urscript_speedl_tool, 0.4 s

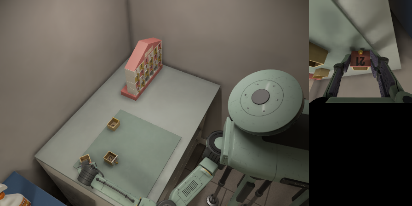R -362 1214 594, -27 79 55, -90 0 -44, 49. Base. Camera 1255, -1 76 65, 100 1 0

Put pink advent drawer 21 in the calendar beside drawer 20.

speedl(in_tool([-0.111, -0.061, -0.085, -0.04, 0.00, -0.05]), a=5)
rq_move(170)
set_base([0.000, 0.000, 0.000])
